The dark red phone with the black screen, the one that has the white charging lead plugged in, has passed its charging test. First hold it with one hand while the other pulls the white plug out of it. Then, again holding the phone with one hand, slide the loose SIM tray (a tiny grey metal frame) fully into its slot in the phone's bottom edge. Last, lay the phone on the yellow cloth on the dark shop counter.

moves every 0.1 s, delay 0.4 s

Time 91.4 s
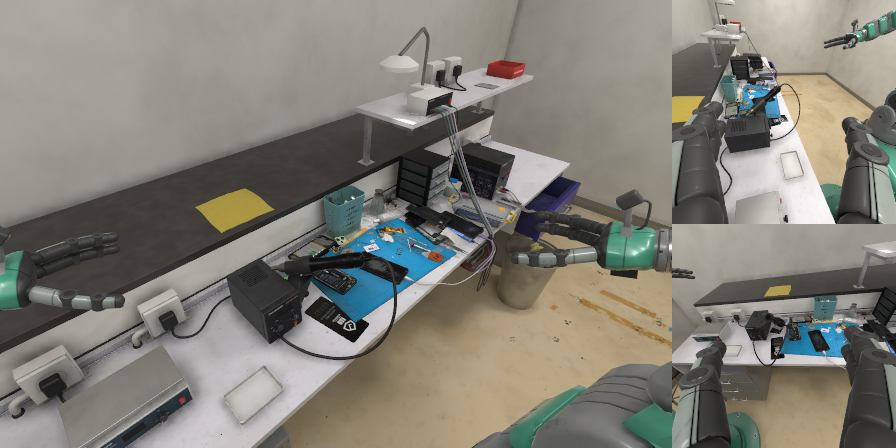C535 R579587366426532559564508576126t500425646i512574647m488574647e603531278 L412588349585526547549497413126t500575645i512426647m488426647e361546259

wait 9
R500501501 L501500501t500499500i500501500m500501500
R498504504499500499500t500506500i500494500m500494500 L505503507500500501500t500494500i500506500m500506500
R497509509498500497500t500512500i500489500m500489500 L511507515499500502500t500488500i500512500m500512500
R496513513497500496500t500511500i500489500m500489500 L518510524499499504500t500488500i500512500m500512500
R494515515497500495500t500509499i500490499m500490499 L523513531499498505500t500490500i500511500m500511500
R493518518496500494500t500507500i500489500m500489500 L527515536499498506500t500493500i500511500m500511500
R492521521495500492500t500506500i500489500m500489500 L529516538499498506500t500495500i500511500m500511500
R492523523494500491500t500506500i500488500m500488500 L531516540499498506500t500495500i500511500m500511500
R491524524493500491500t500506500i500489498m500489498 L531516541499498506500t500494500i500511500m500511500
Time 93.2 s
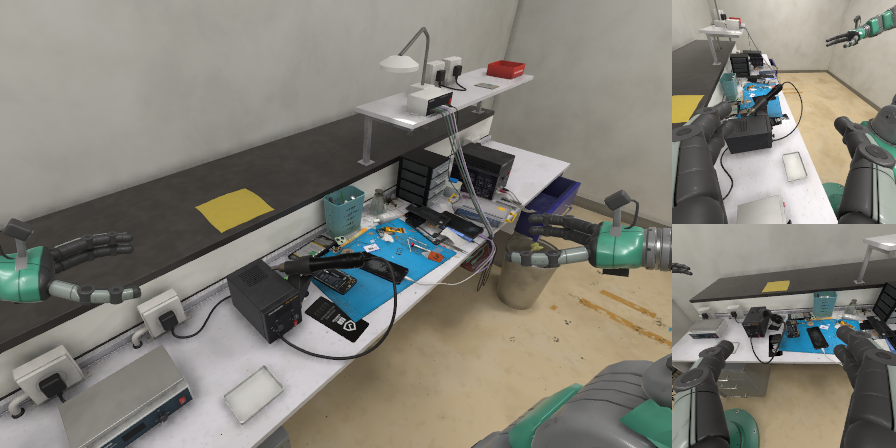C535 R578591370427537558565508576108t500437646i512562647m488562647e602530284 L418591357583529547549499413107t500563646i512439647m488439647e364545268

R491525525493500490500t500507499i500489493m500489493 L530517541499498507500t500493500i500511500m500511500
R491525525493500490500t500508500i500488488m500488488 L530517541499498507500t500492500i500512500m500512500
R490525525493500490500t500509498i500488486m500488486 L531518540498498507500t500491500i500512500m500512500
R491525525493500489500t500509495i500489490m500489490 L532518540498497507500t500491500i500512500m500512500
R490525525493500489500t500509491i500489495m500489495 L531517541499497507500t500491500i500512500m500512500
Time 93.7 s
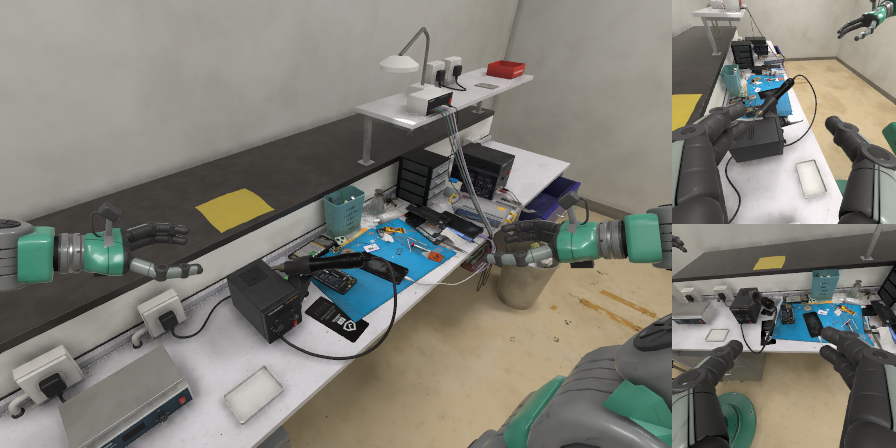C535 R574601380432550554565507576084t500445646i512547646m488547646e599529296 L431598375580538547551501414085t500555646i512453647m488453647e373545284

R490525525492500489500t500510488i500490499m500490499 L531517541499498507500t500491500i500511500m500511500
R491525526492501489500t500511489i500495500m500495500e469499543 L531518541499498507500t500489500i500506500m500506500
R490525525492500488500t500510493i500495500m500495500 L531517541499498507500t500488500i500504500m500504500
R490525525493500488500t500507497i500495500m500495500 L530516541499497507500t500487500
R490525526493500489500t500506499i500496500m500496500 L531518541498497506500t500496499i500504499m500504499
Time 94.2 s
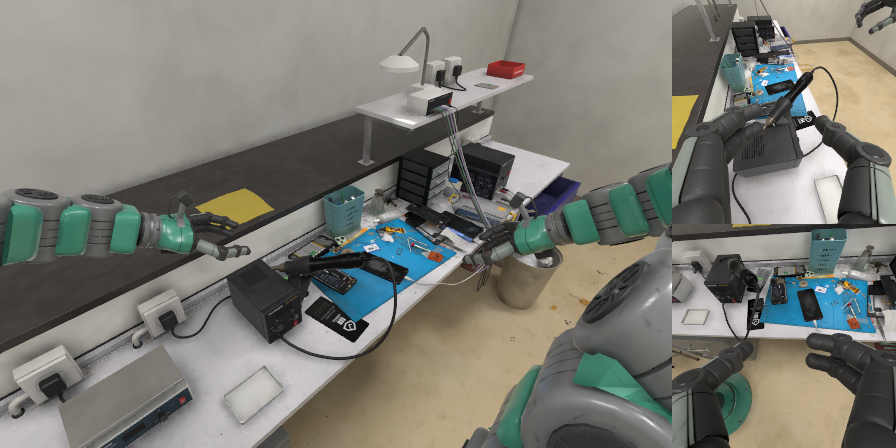C535 R569616394444570544565505576049t500461639i512527631m488527631e587527321 L448608398572550548552505415052t500541646i512472647m488472647e394545311

R491525526492500489500t500505500 L530517541499498506500t500491496i500509497m500509497
R491526526492500489500t500507500 L531519540499498507500t500497499i500502499m500502499
R491525525492500489500 L533520537499498507500t500492498i500504499m500504499
R490525526493500489500t500500499i500499499m500499499 L535523534498498507500t500490498i500505499m500505499
R490526526493500489500t500501499i500497499m500497499 L537525529499498507500t500501501i500496501m500496501
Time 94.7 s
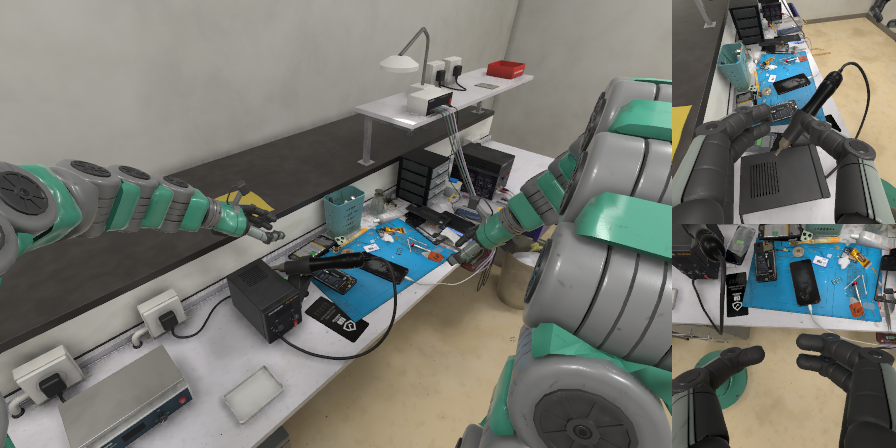C535 R565630407459585532565503576028t500474630i512519631m488519631e570530343 L464617419565559548554509416031t500526646i512479646m488479646e415549331

R490526525493499490500t500500499i500499500m500499500 L538529525499498506500t500505502
R490525525493499490500t500503499i500498499m500498499 L539530521499498506500
R491526525493500490500t500502501i500501501m500501501 L539532519499498506500i500497501m500497501
R491527525494500491500 L540533517498499506500
R491527524495499492500 L539533517498499506500
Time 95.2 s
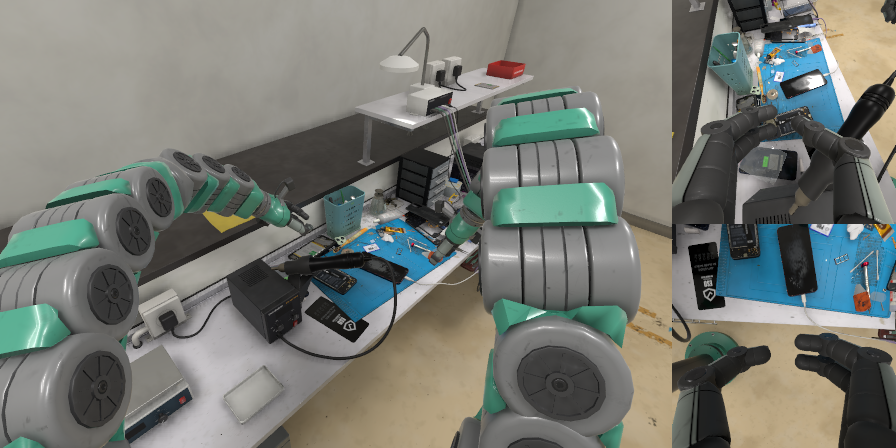C535 R560643420476595518565502576022t500478629i512517630m488517630e554540363 L482629436556569547554513417019t500518644i512483645m488483645e438559346

R490528523495499493500i500501500m500501500 L537536516499499505500
R492528521495500493500 L535536516500499505500
R494530518496500495500 L531540516499499504500
R496529514498500496500 L528540517
R497528508499500498500 L521542517500499501500
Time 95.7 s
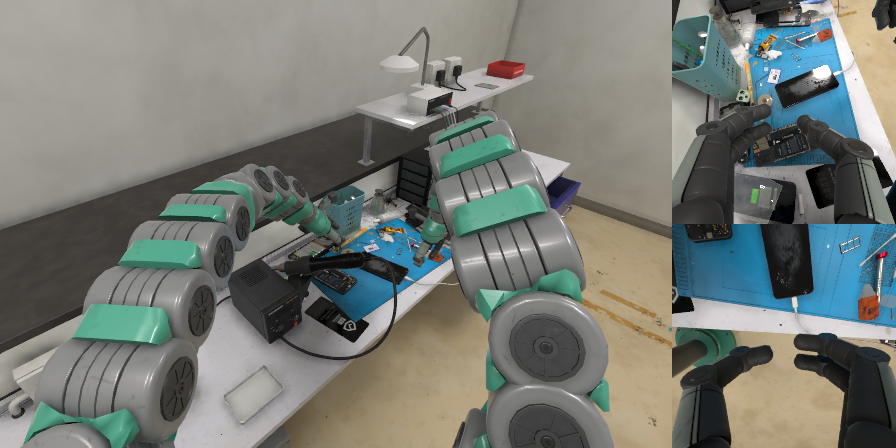C535 R556657432492599506564501577020t500480630i512518631m488518631e545556378 L502646445547576545554516417028t500523645i512478647m488478647e457574356

R498522506500500499500 L517540516
R500518502500500499500 L513532513
R500516501e502514502 L508524509
R500510500 L504514505
hold
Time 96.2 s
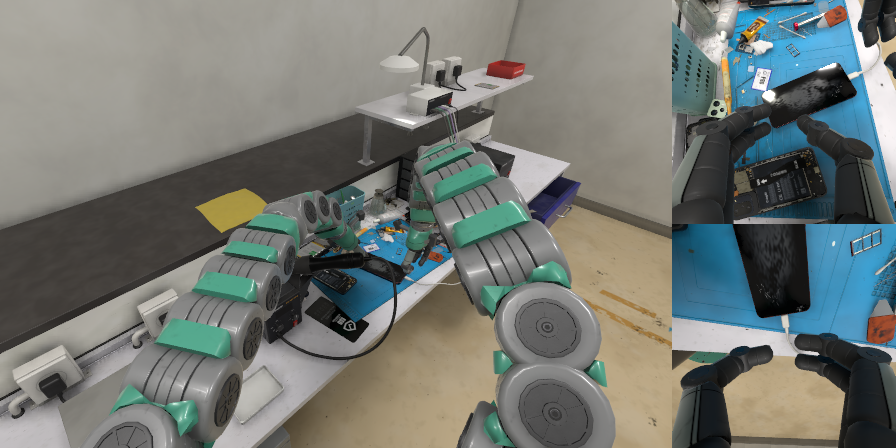C535 R553671440499600500564500577021t500480630i512518631m488518631e545568386 L515664453543579544554517417028t500523645i512478647m488478647e467595363

hold
hold
R500500500 L499501500
hold
L500501500
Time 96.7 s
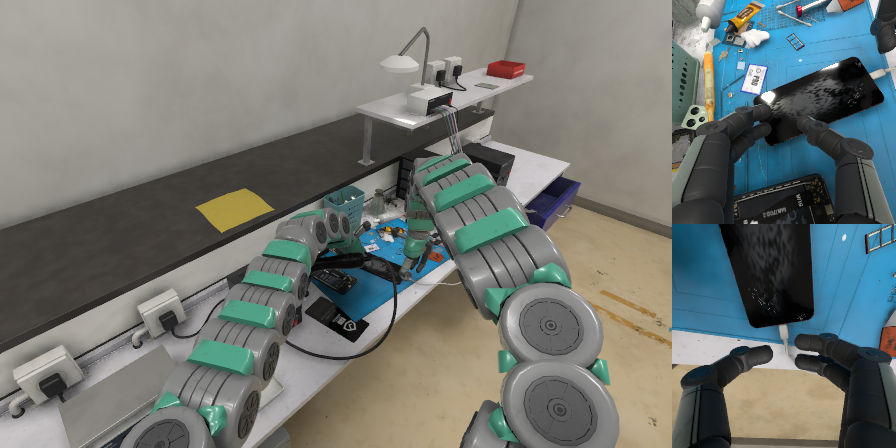C535 R553677440500600500564500577021t500480630i512518631m488518631e546573387 L519674457543579545554518418028t500523645i512478647m488478647e470610366

hold
hold
L501500500
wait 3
L499504500
L499510500
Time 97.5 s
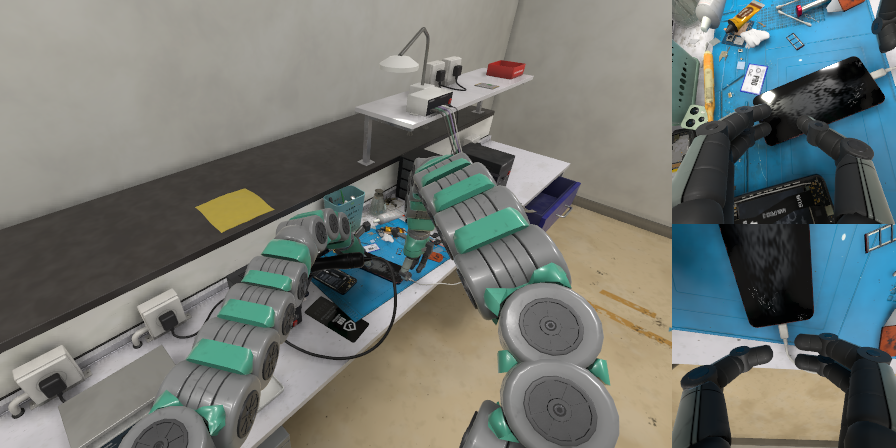C535 R553677440500600500564500577021t500480630i512518631m488518631e546573387 L519674457543578545554518418028t500523645i512478647m488478647e470610366

L498514500
L498514499
L497513499
hold
Lt500502502
L497513500i500501500
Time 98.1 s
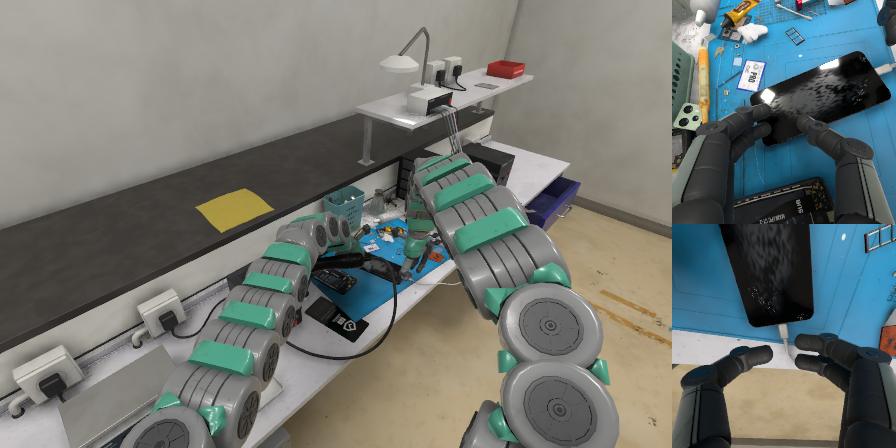C535 R553677440500600500564500577021t500480630i512518631m488518631e546573387 L519677457543578545554518418028t500523645i512478647m488478647e470612366

Lt500499500i500503499m500503499
Lt500497500i500505499m500505499
L497512500i500503499
Lt500497500i500502499
hold
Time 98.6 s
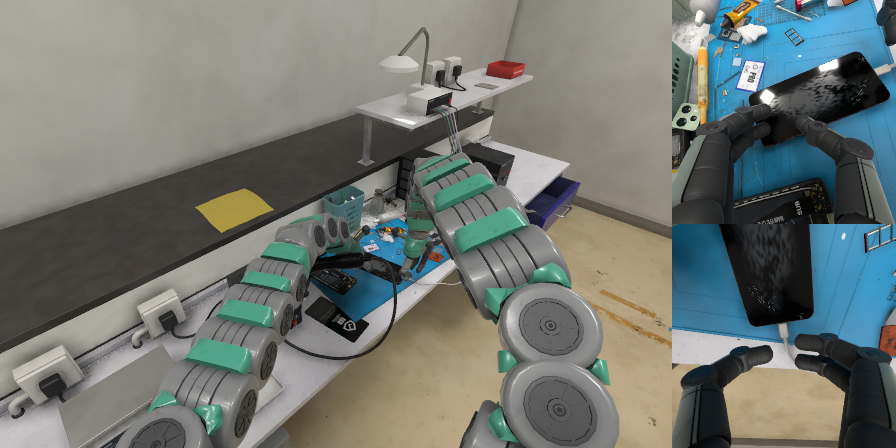C535 R553677440500600500564500577021t500480630i512518631m488518631e546573387 L519677457544578545554517418027t500522644i512478647m488477647e470611366

Lt500500501i500499500m500503500
Lt500501501i500498501m500502500
Lt500502501
Li500498501m500501500
R500504500 Lt500503501
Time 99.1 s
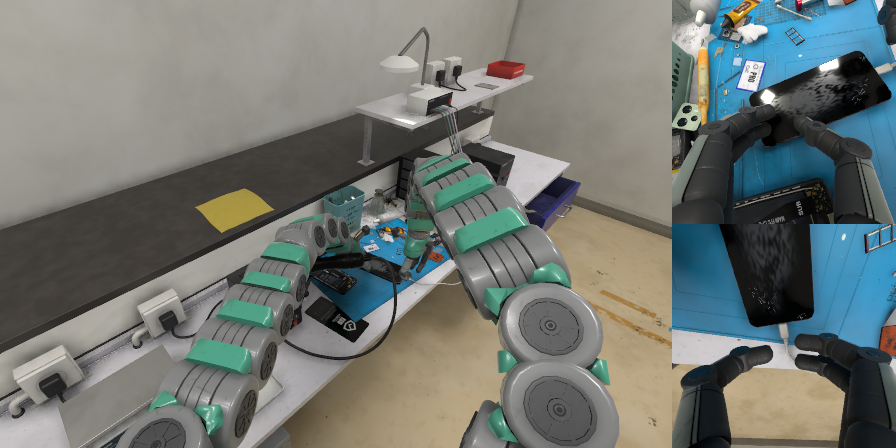C535 R553677440500600500564500577021t500480630i512518631m488518631e546573387 L519677457544578546554518418023t500520644i512482645m488478646e470611366

R499510501500499500500 Li500498500
R498515501
R498515501500499500500 L498512499t500502502i500500499
R498512500 Lt500500501i500502500m500503500
R499509500 Lt500499501i500503500m500504500
R500506500 L497512500
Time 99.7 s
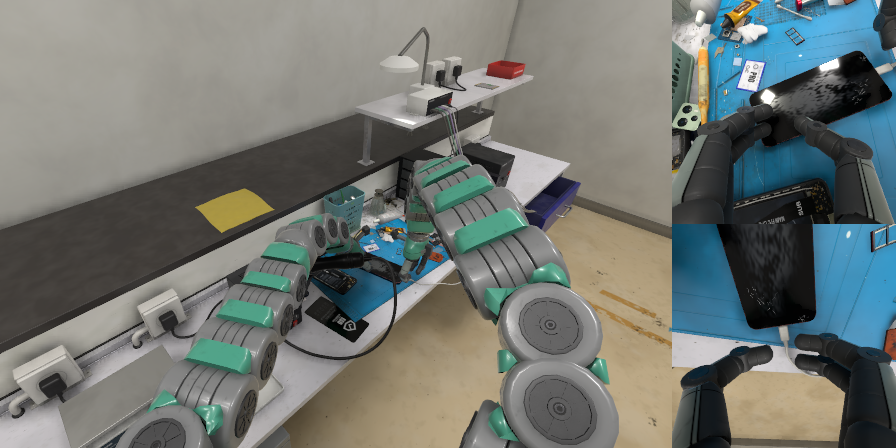C535 R553680440500600500564500577021t500480630i512518631m488518631e546574388 L519677457544578546554518418024t500520644i512479646m488478646e470611366

Lt500500501i500501500m500503500
Lt500501501i500499500
Lt500502501i500498500m500502500
hold
Rt500505500i500495500m500495500 Lt500503501i500498500m500501500
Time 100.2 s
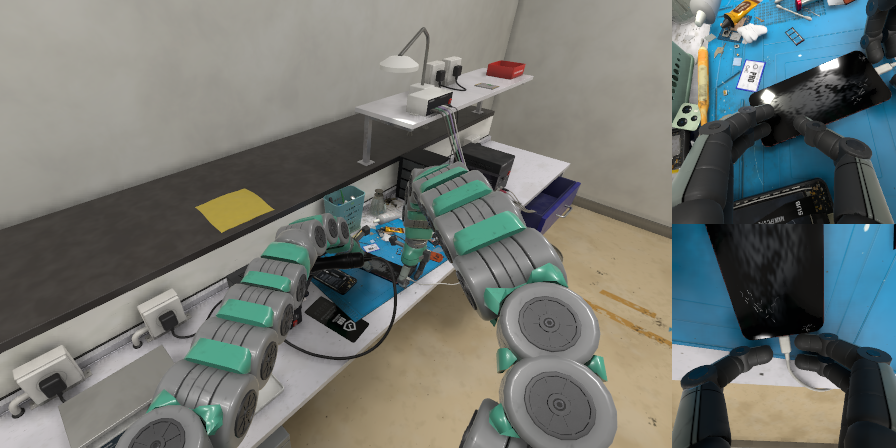C535 R553684441500600500563500577021t500480630i512518631m488518631e546578389 L519677457544578546554518418023t500519644i512482646m488478646e470611366

hold
Rt500505500i500495500m500495500 Lt500502501
Rt500504500i500495500m500495500 Lt500500501i500502500m500502500
Ri500495500m500495500 Lt500498501i500503500m500504500
Rt500503500i500500499m500495500 Lt500498500i500503499
Rt500504500m500495500
Rt500502500m500500499 L498512499499499501500t500500501i500499500m500503500
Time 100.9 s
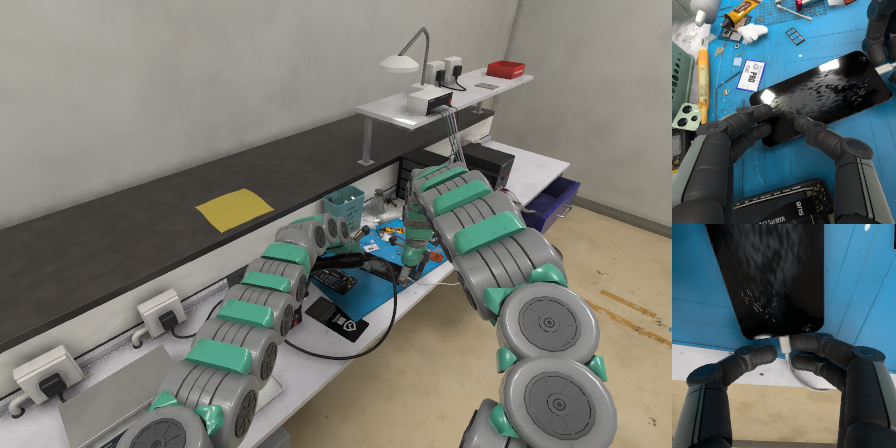C535 R553684441500600500563500577011t500486630i512514631m488513631e546578389 L519677457544578546554518418024t500520644i512479646m488478646e470612366

Rt500503497i500494498m500496498 L498512499t500502501m500502500
Rt500502497i500495499 Li500498501m500501501
Rm500496498 Lt500504502
Li500498501m500501501
hold
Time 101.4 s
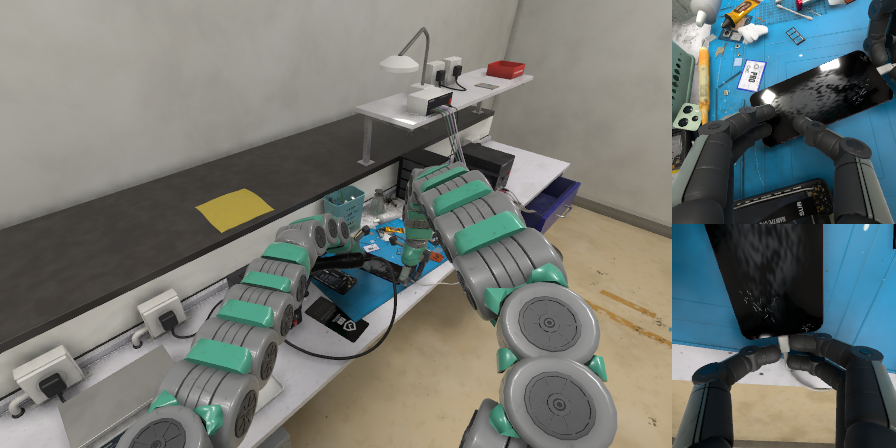C535 R553684441500600500563500577005t500489630i512513630m488510631e546578389 L519678457543578546554519418021t500518644i512482645m488478646e470611366

Lm500500501
Li500499500
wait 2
R501500499
R502500499 Lt500504502
R503501498
R504501498
R504501498
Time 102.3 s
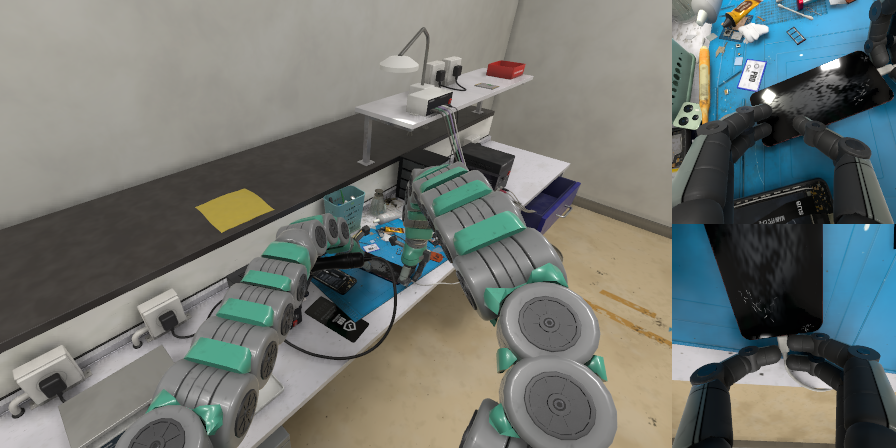C535 R553684440500600500563500577004t500489629i512511630m488509630e546578389 L519677457543578546554518418023t500519644i512479647m488479646e470611366

R504500498t500504498i500496498m500497498
R504500498 L498512499
Ri500495498m500498499
R504500499t500505498
R503500499t500502499i500496499m500499500
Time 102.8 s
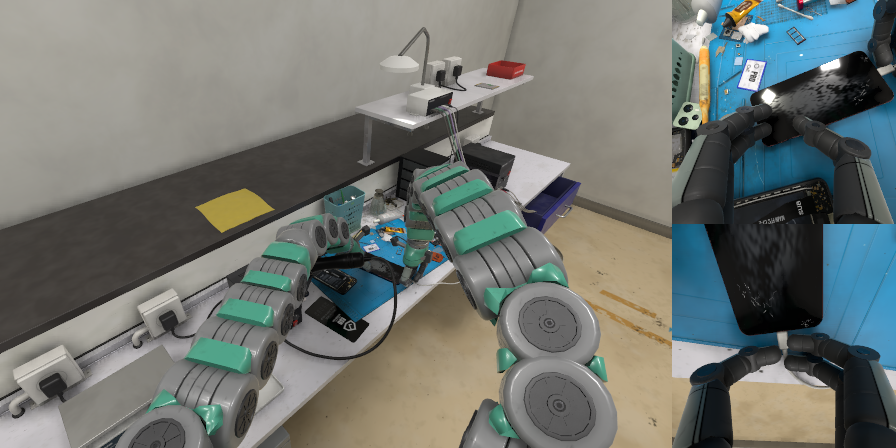C535 R554684440500600500563500577003t500489629i512511630m488507629e547577389 L519677457543578546554518418023t500519644i512479647m488479646e470611366

R504499498t500503499
Ri500495498m500499500
R502499499t500504498m500498500
Rt500505497i500494498
Ri500493498m500498500
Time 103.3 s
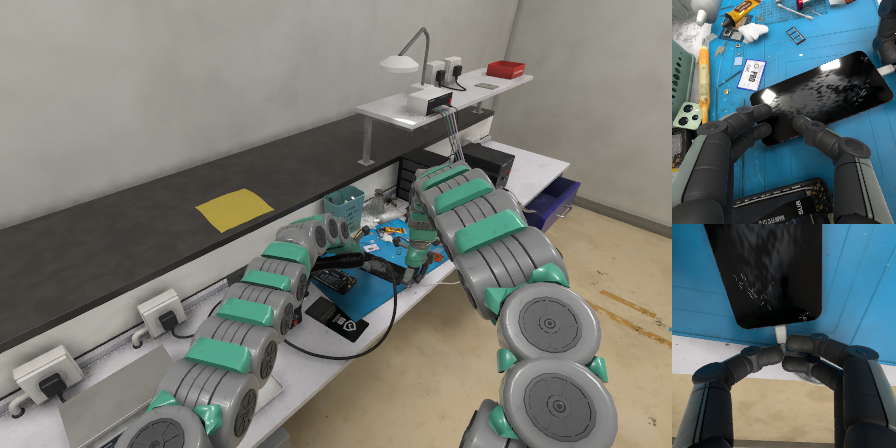C535 R555684439500600500563500577000t500491628i512510630m488505628e547577389 L519677457543578546554518418023t500518644i512479647m488479646e470611366

Rt500506496m500498499
Rt500507496i500492497m500497499
Ri500491497
R500500500t500508495i500491496m500497499
Ri500490496
Rt500509494i500489495m500497498
hold
Ri500490496m500497498
Rt500504497i500496498m500499499
R501500501t500499500i500500501m500501500
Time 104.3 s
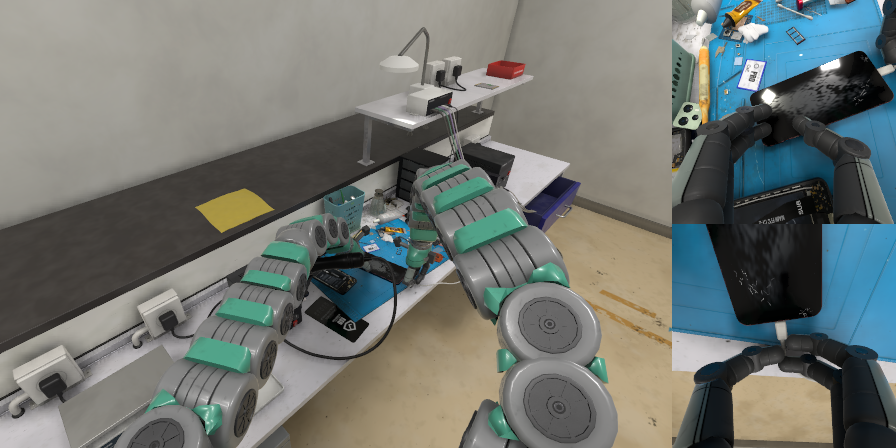C535 R555684438500600500563500577000t500492629i512510631m488501628e547576388 L519677457543578546554518418023t500518644i512479647m488479646e470611366

Ri500501500
Rt500498500i500502500m500502500
Rt500497500i500503500m500503500
Rt500495500i500505500m500508501
Rt500491501i500509500m500514502
Rt500492500i500507500m500513502
Ri500503500
Rt500498500
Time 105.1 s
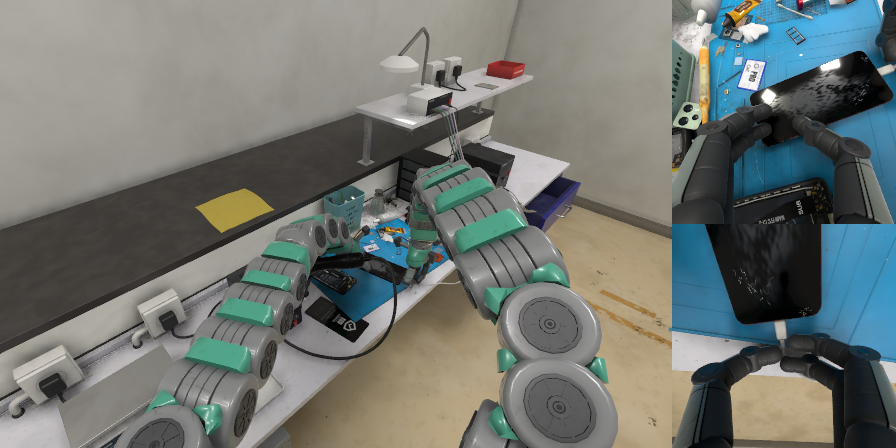C535 R556684438500600500563500577002t500489629i512512631m488504628e547577388 L519677457543578546554518418023t500518644i512479647m488479646e470611366

hold
hold
Rm500501500
R500499500
R498498501500501500500
R494498502500503500500
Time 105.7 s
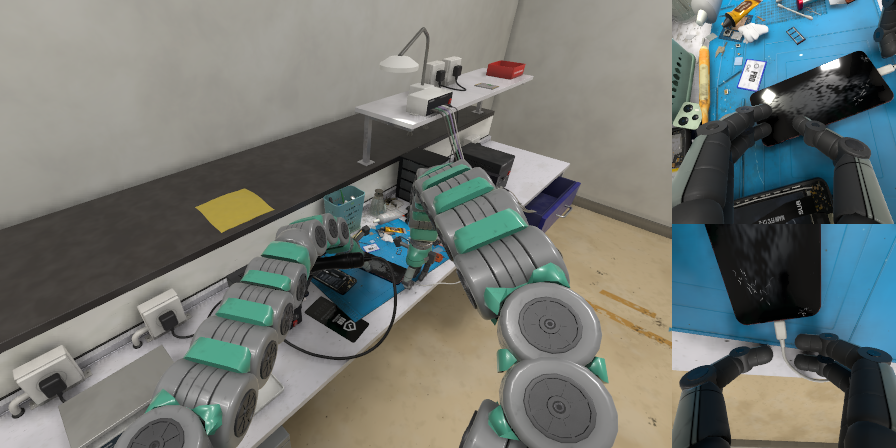C535 R556684439500600500563500577020t500480630i512518631m488518630e547577388 L519677457543578546554518418023t500518644i512479647m488479646e470611366

R492500503500504500500
R492501504500504500500
R494503503500503500500
R496504502500502500500
hold
hold
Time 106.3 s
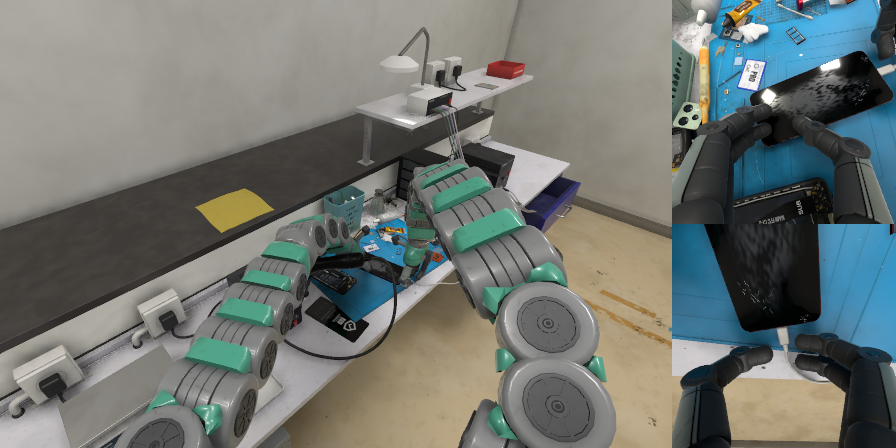C535 R553683440500600500567500574021t500480630i512518631m488518630e546577389 L519677457543578546554518418023t500518644i512479647m488479646e470611366

R500501500
hold
hold
hold
Rt500505500i500496500m500496500
Ri500495500
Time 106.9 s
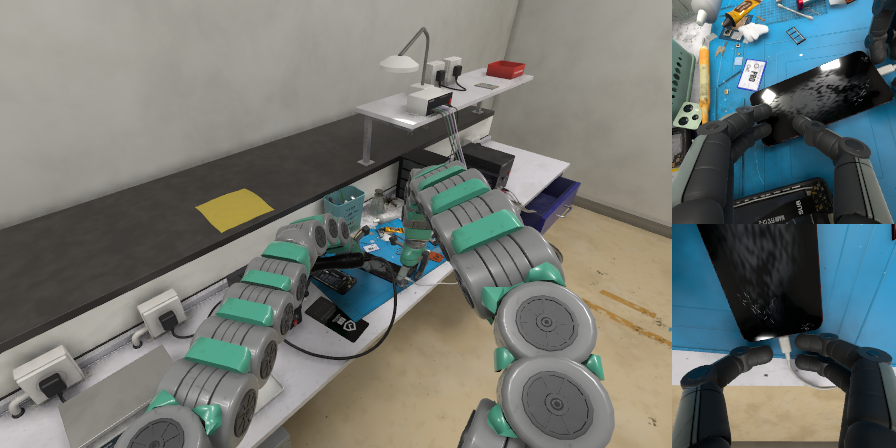C535 R552685440500600500568500573021t500480630i512518631m488518630e545577389 L519677457543578546554518418023t500518644i512479647m488479646e470611366

Rt500505500i500495500m500495500
Rt500503500i500495500m500495500
Rt500503500i500495500m500495500
Rt500503500i500499500m500495500
Rt500504500i500501500m500495501
Rt500504500m500501500
Rt500501499i500498499m500498499
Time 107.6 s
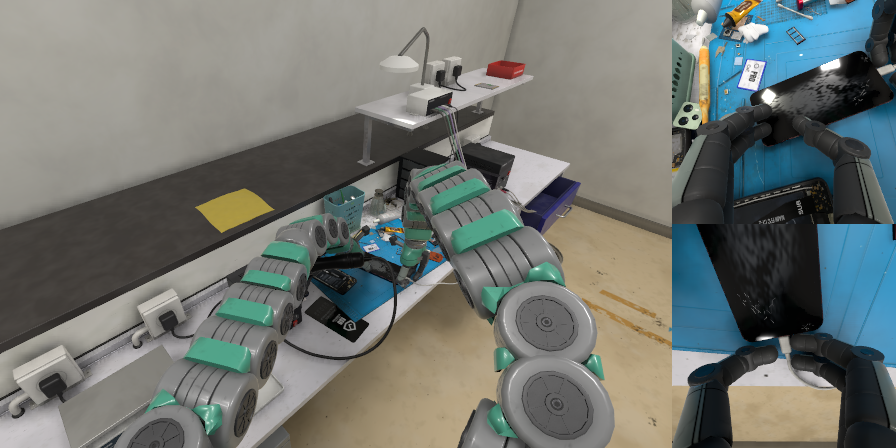C535 R552685440500600500568500573010t500486630i512513631m488513630e545577389 L519677457543578546554518418023t500518644i512479647m488479646e470611366

Rt500502497i500495498m500496498
hold
Rt500502498
hold
hold
hold
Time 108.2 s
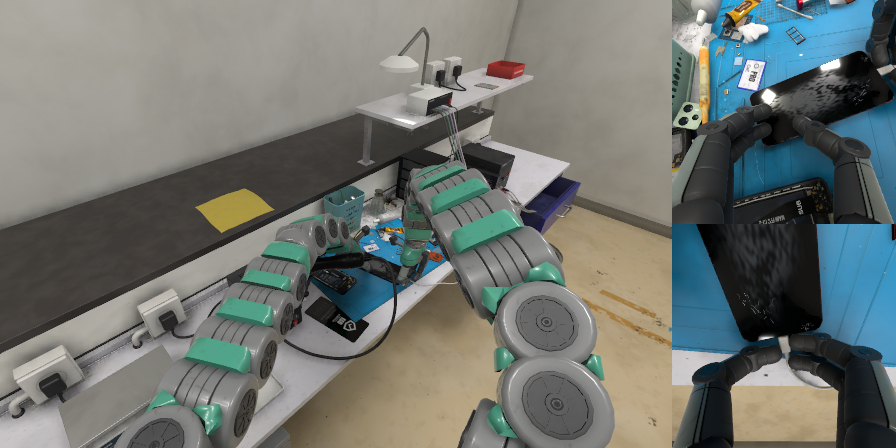C535 R552684440500600500568500573004t500489629i512511631m488510631e545577389 L519677457543578546554518418023t500518644i512479647m488478646e470611366

hold
R500500500
hold
R501500499
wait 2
R500501500
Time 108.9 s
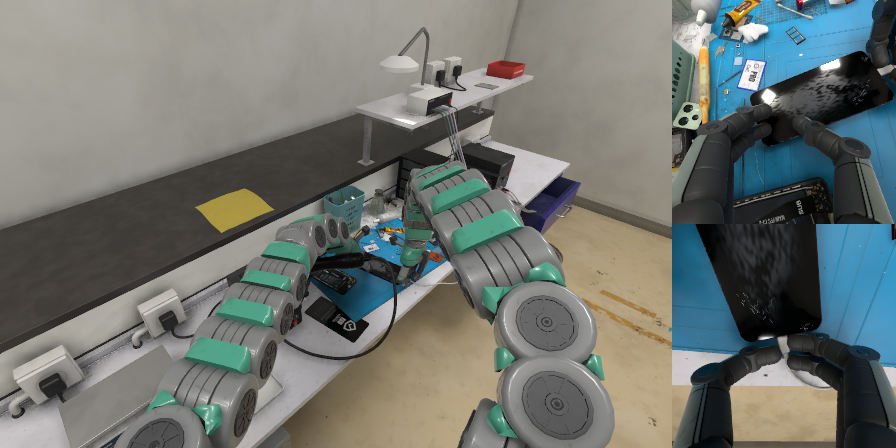C535 R552684440500600500568500573004t500489629i512511631m488510631e545577389 L519677457543578546554518418023t500518644i512479647m488478646e470611366

Rt500504498i500496498m500496498
hold
hold
Rt500505497i500495497m500495497
hold
Rt500506496i500494497m500494497
hold
hold
Rt500508496i500493497m500493497
hold
Rt500509495i500492496m500492496 L499512500
hold
Rt500510494i500491495m500491495
hold
Rt500511493i500490494m500490494
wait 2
Rt500512492i500489494m500489494
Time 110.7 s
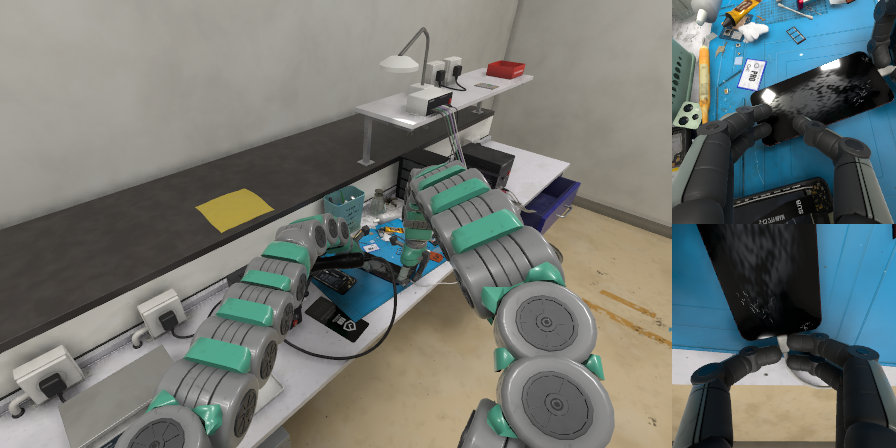C535 R552684440500600500568500573004t500489629i512511631m488509631e545577389 L519677457543578546555518418023t500518644i512479647m488479646e470611366

hold
Rt500513491i500488493m500488493
R501501500
Rt500514491
R502501499
hold
R503501499
R503501498
R504501498
R504501498
R505501498
R505501497
R506501497
R506501497
R506501497
R507501497
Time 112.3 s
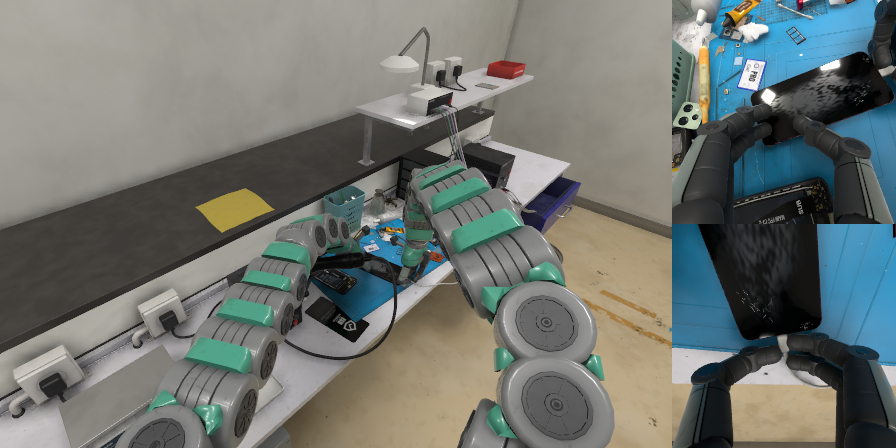C535 R553684439500600500568500573004t500489629i512511631m488509631e545577389 L519677457543578546554518418023t500519644i512479647m488479646e470611366

R507500497
R508500496t500515490i500488493
R507499497
hold
Rt500515490i500485492m500495498
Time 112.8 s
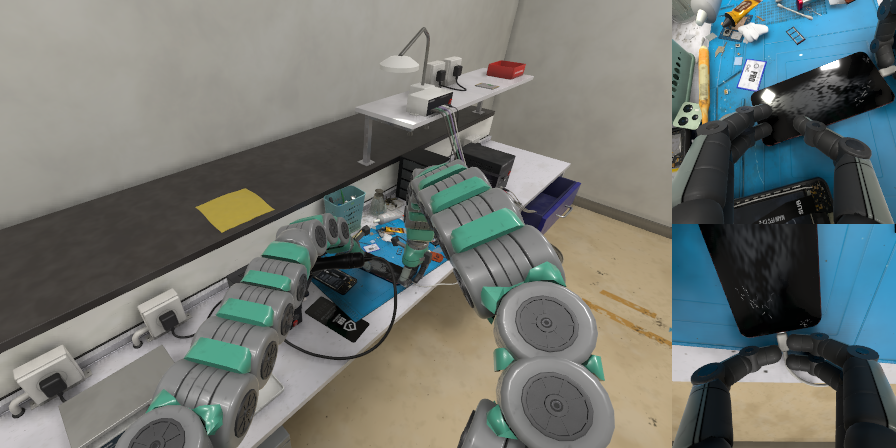C535 R554684439500600500568500573003t500489630i512511631m488509631e546577389 L519677457543578546554518418023t500519644i512479647m488479646e470611366

hold
R502501499i500483490
hold
Ri500482490m500495498
Rt500511492i500486493m500496498
Rt500504498i500495498m500499499
R501502500t500499500i500501500m500501500
